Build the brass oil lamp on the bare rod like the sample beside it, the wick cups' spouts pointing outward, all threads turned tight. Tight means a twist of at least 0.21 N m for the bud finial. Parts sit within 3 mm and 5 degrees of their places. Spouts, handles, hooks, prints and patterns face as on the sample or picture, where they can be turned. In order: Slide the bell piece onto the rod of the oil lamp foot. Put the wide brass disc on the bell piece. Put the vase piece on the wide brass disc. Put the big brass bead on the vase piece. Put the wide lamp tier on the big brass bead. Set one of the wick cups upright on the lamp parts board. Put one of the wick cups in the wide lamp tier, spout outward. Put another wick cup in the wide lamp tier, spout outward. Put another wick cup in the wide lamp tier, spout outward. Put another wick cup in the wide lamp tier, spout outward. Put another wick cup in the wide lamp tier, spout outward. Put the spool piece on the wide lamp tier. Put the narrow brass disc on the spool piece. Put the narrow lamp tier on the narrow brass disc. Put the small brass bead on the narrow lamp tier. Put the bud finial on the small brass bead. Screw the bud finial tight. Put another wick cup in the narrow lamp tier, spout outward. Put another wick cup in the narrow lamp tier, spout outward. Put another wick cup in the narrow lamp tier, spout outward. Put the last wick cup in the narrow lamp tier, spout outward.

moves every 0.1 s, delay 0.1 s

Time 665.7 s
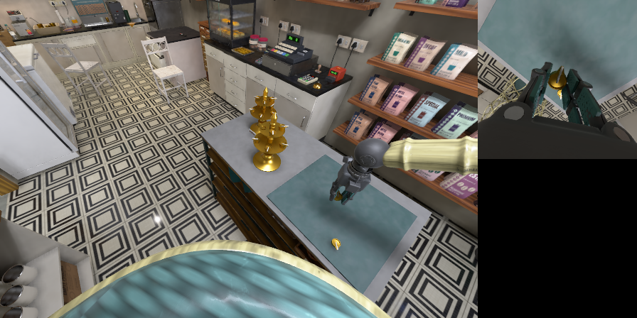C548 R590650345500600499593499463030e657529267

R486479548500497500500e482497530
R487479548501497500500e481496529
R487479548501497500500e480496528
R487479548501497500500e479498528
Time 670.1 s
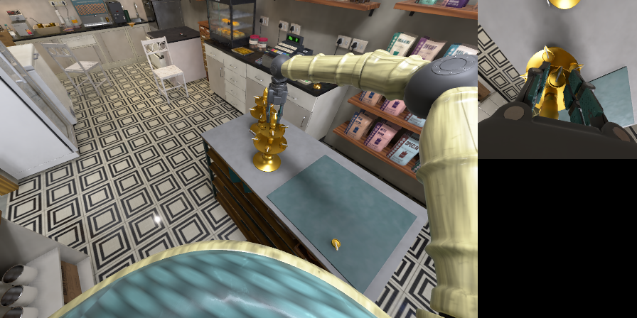C548 R538627432500600499599499487037e594541329

R521465507
R532474505500500500510
R539485500
R539494494
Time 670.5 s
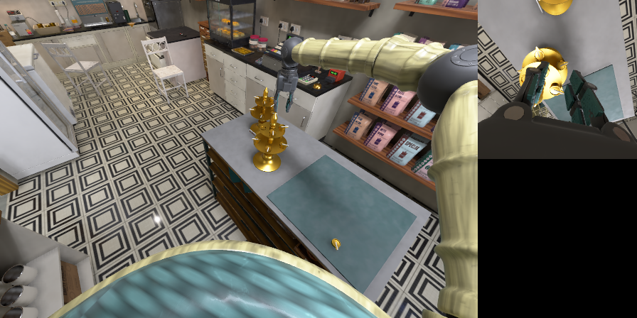C548 R550615434500600499599499487047e599537325

R535504481
R532512469500501500500
R528517460
R523520456
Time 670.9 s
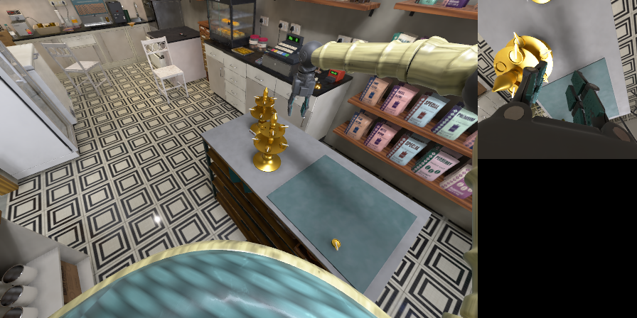C548 R564619422501600500599499486047e615534316

R518521454
R515522454
R513522453499501500500
R512522453
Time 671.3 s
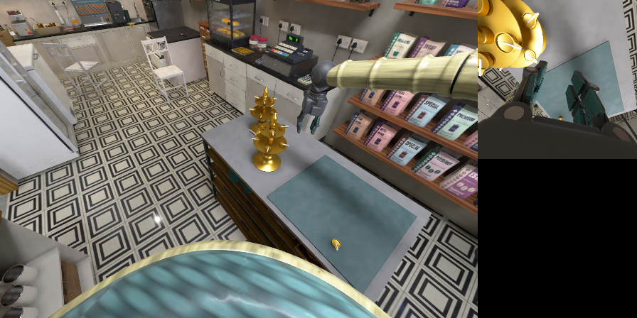C548 R572630400501600500599499485047e630532304

R511522453
R510523453
R509523453
R509523453500501501500
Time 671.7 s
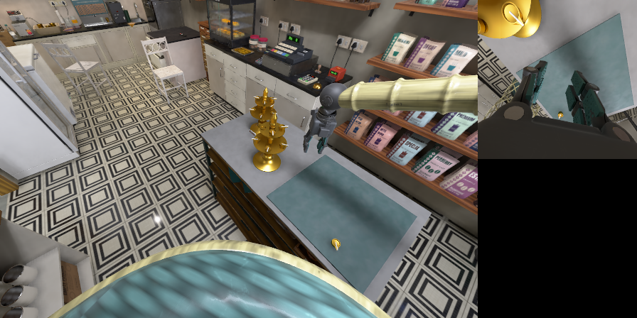C548 R576639382501600500599499485047e641532292

R510523453
R510523453
R509523453
R509523453
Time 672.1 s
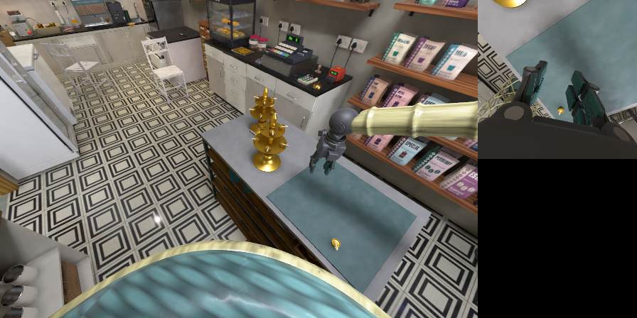C548 R581650359500600500599500484047e650533281

R509523453499501500500
R510522453
R510523453
R509523453
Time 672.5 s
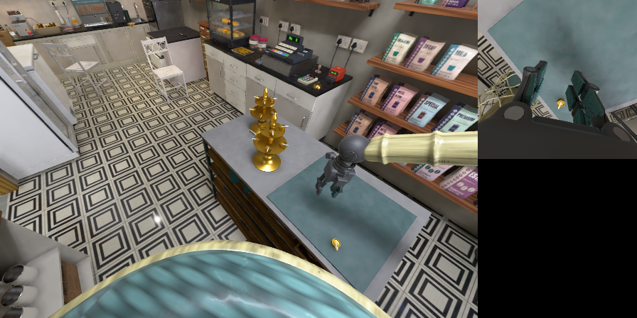C548 R586660338500600500599500483047e658535270

R509523453
R509523453
R509523453499501500500
R509524454
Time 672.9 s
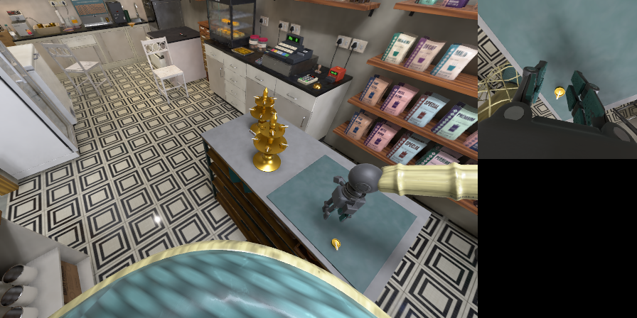C548 R589669320500600500599500483047e665540259

R508526458
R507526465
R505523478
R502518490
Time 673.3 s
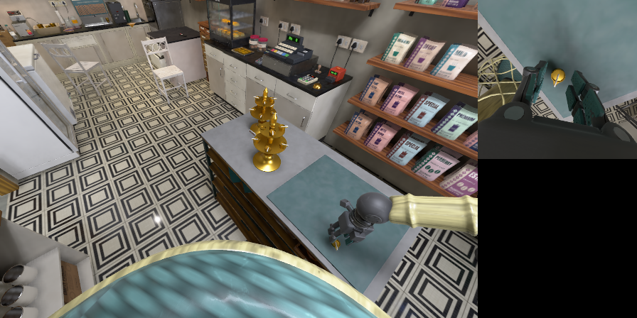C548 R593680306500600500598500483047e670547251

R500511498
R499504500
hold
hold
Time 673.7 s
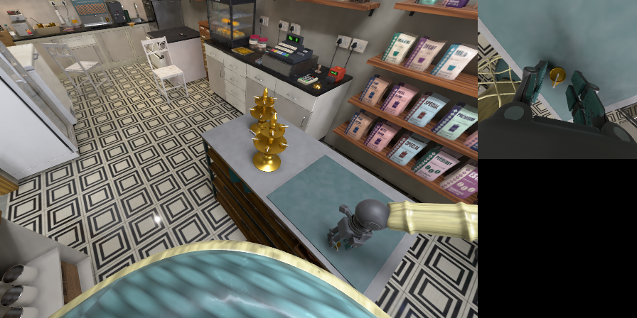C548 R593683305500600499598500483047e670549252

R500503501500502500500
R500508501500503500500
R500510501
R500509501500501499500
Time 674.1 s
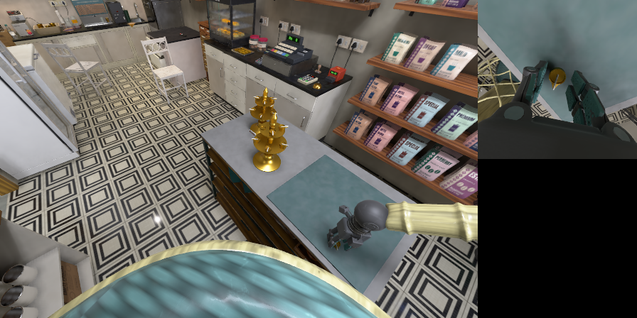C548 R593685305500600499598500480047e670550253

R499508500500501499500e501508503
R499507500500501500500
R500505500
hold
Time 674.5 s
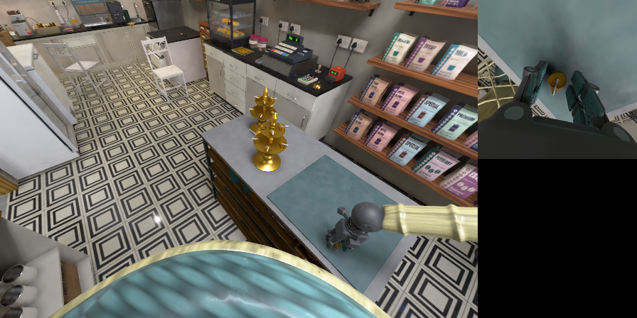C548 R593688305500600499598499479047e670553255

hold
R499499500500500500478
hold
hold
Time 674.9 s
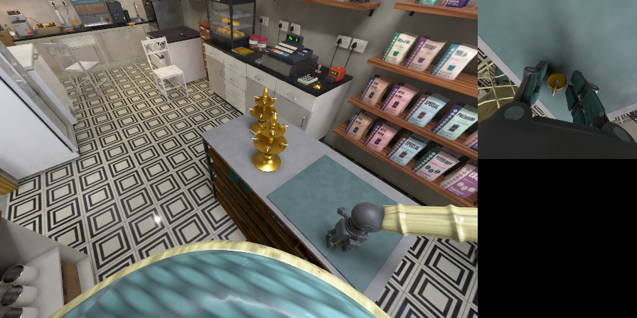C548 R593688305500600499598500479030e670553255

hold
R500499500
R499492500
R497484502500501500500
R491477510500504500500
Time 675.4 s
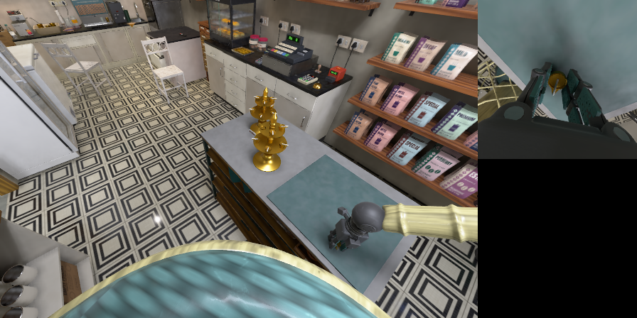C548 R593686305500600499598500478030e670551253

R483473519500507500500
R474472528500510500500
R469474534500512500500
R467477536500513500500
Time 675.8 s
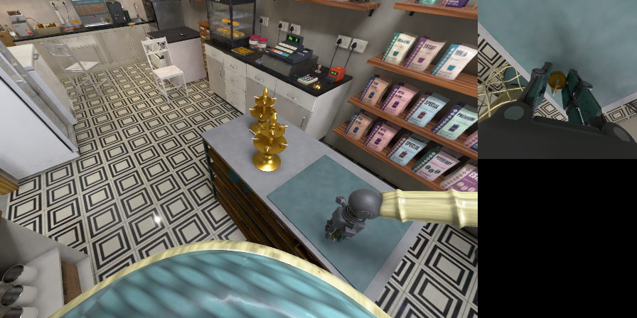C548 R584675314500600499594500467030e664544264

R467479536500514500500
R467480536500514500500e479492535
R467480537501514500500
R467480537501514500500
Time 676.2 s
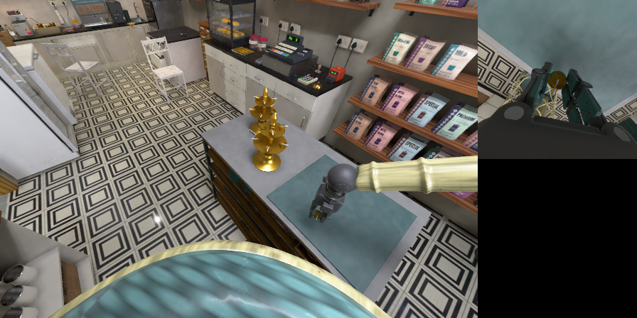C548 R570666330501600499585499448030e654540280

R467479537500513500500
R467479537500513500500
R467479536501514500500
R467480536501514501500
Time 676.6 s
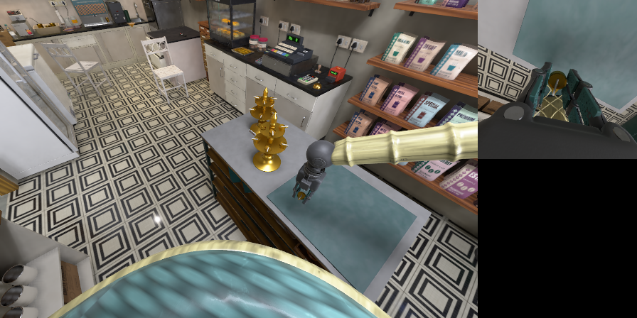C548 R556657346501600499573498432030e641535294

R467480536501514501500e473495525
R467480537500514500500e471495525
R467479537500513500500e470494524
R467479537501513500500
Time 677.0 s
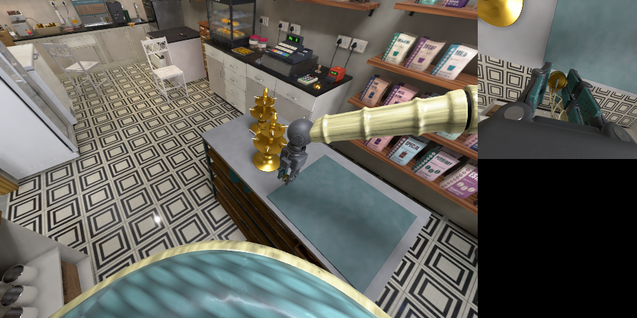C548 R541648362501600499557499418030e628532305

R468479537501514500500
R469480537501514500500
R470480538501514500500
R471480540500515500500
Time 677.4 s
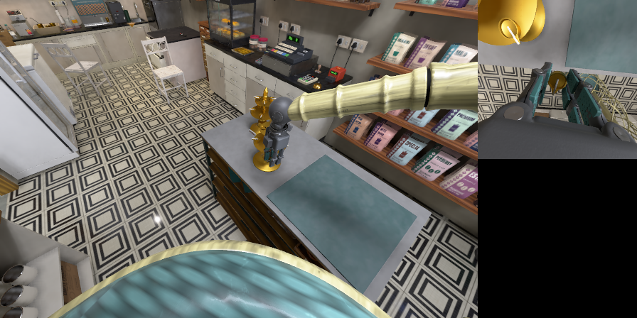C548 R528639378501600499539499408030e613530315

R473479541500515500500
R476479542501515500500
R481480543501516500500
R490482543501516500500
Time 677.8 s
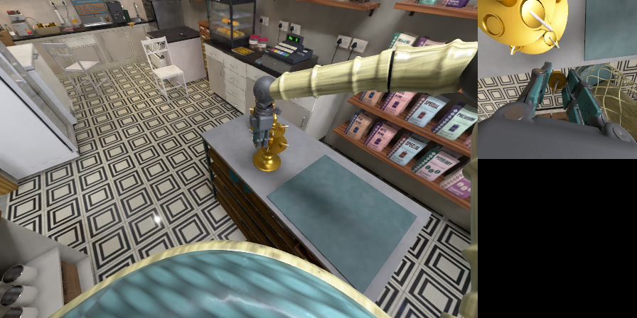C548 R517631396501600499517499401030e599529322

R500485542501515500500
R513490540501513500500
R522494536501511500500
R522501527501509500500
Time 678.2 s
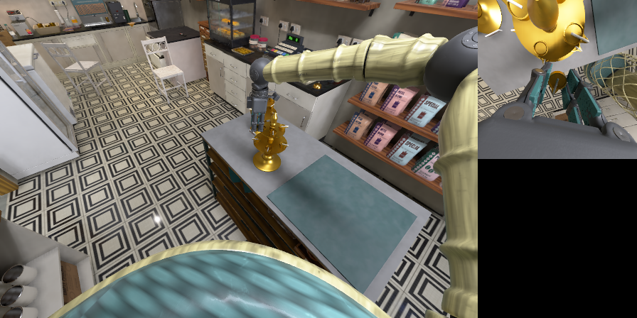C548 R520625416500600499493499400030e592532326

R518507518501507500500
R512510510
R506510503
R502507500
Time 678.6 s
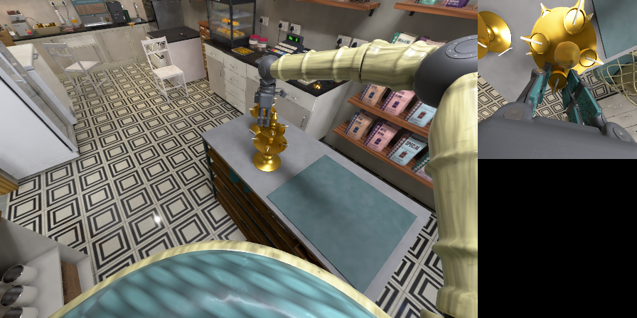C548 R525628421500600499487499401030e592535327

hold
R500500500
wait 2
R500502499
R500504499
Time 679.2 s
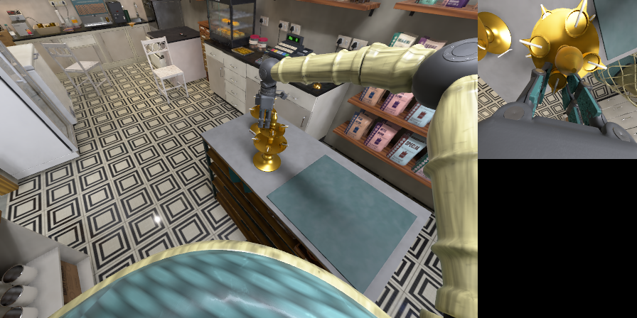C548 R525629421500600500487500401030e592536327

R499505499
R499505499
R500506500
R500504500
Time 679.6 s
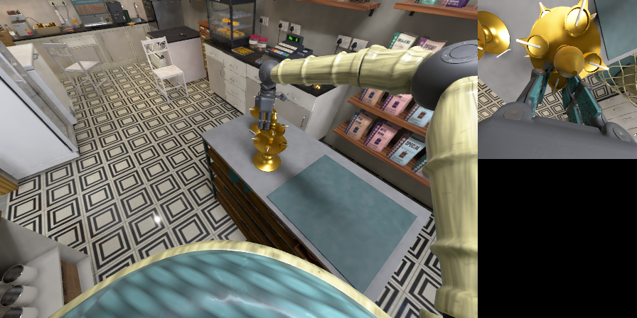C548 R525632421500600500487500401030e592537328

R500500500
hold
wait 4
R500500500500500500510
R500500500500500500507
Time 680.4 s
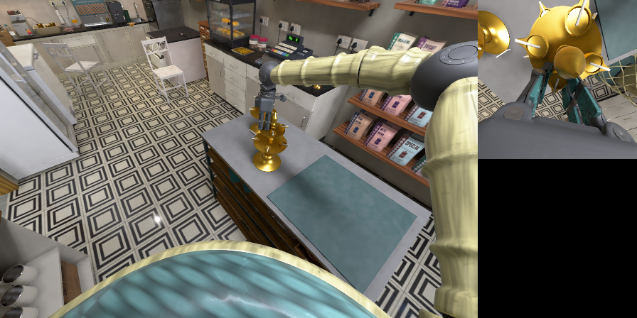C548 R525632421500600499487499401030e592537328

hold
hold
hold
R498494500
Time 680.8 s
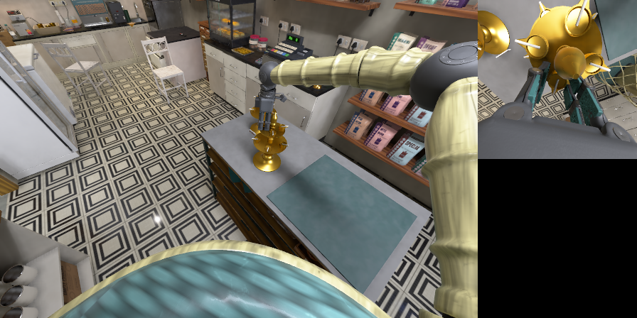C548 R525632421500600499487499401037e592537328

R496486500
R494473500
R492461500
R493458498
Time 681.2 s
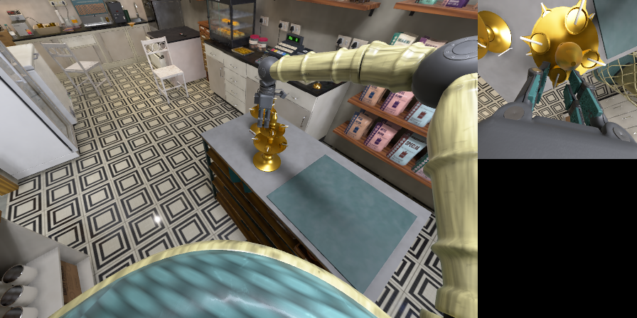C548 R523621421500600500487500401037e591532326

R497463495500500500540
R505472487500500500540
R513480479500500500540
R520488469499500500540
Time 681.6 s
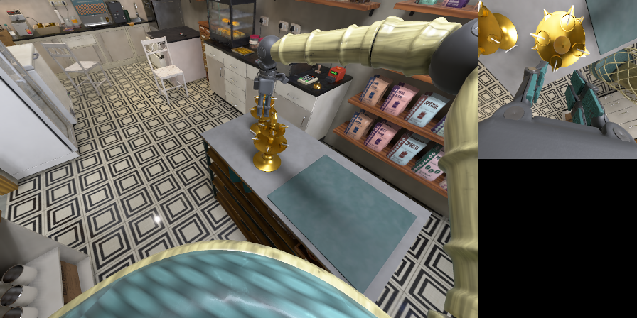C548 R524609417500600500487500401068e595523321

R525492461499500500535
R528494456
R529496454
R529498454
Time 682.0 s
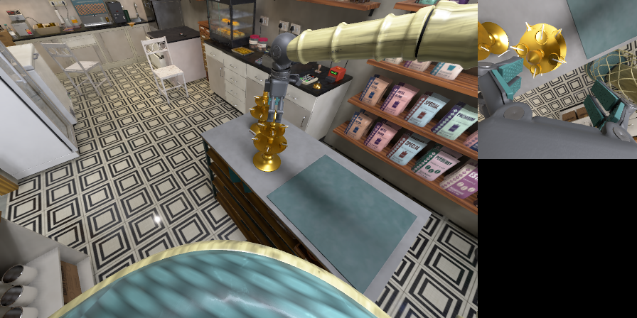C548 R535606401500600500487500401112e611515309

R529499455
R527499456e535492467
R525499458e532494468
R519500465e524495474
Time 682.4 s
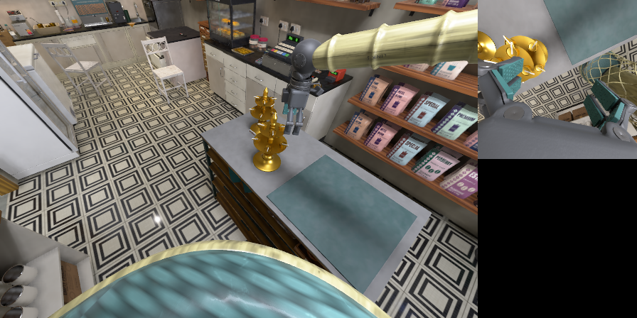C548 R548605379500600500487500401112e626511294

R512499475e516496482
R505500487
R501501496
hold
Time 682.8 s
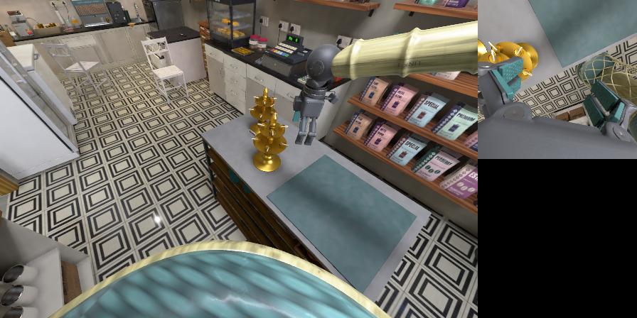C548 R552605373500600500487500401112e630510289

hold
hold
hold
hold
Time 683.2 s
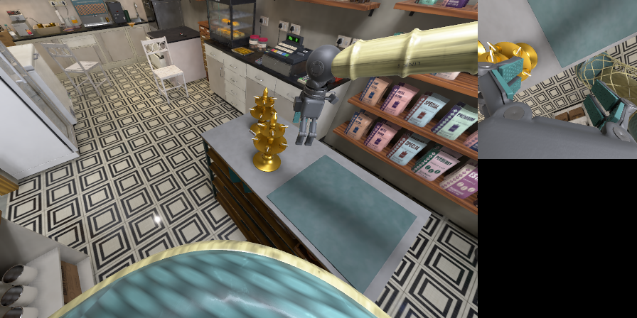C548 R552605373500600499487499401112e630510289

hold
hold
hold
hold
